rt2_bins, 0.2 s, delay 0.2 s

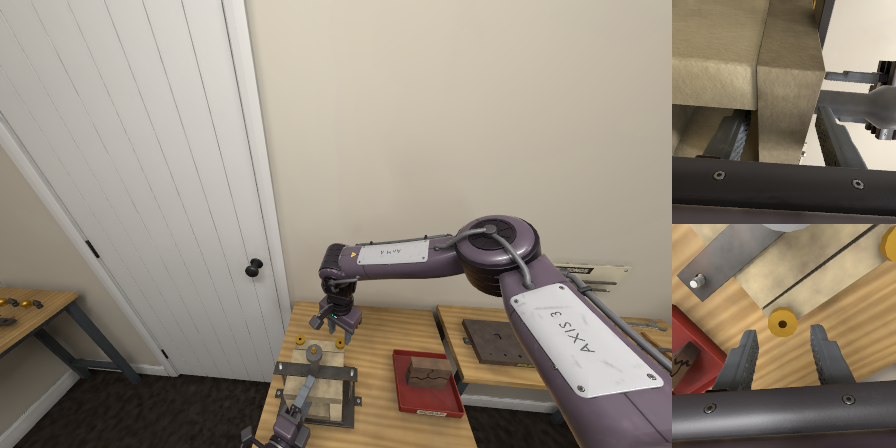R 539 -60 210, 0 0 -100, 67 74 0, 44. L 441 28 140, 86 -51 0, 0 0 100, 55. Base. Camera 146 -8 816, 86 -9 -51, -10 -99 0

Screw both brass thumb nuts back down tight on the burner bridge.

0 127 128 122 128 128 128 153 119 134 128 128 128 128 121 128 128 128
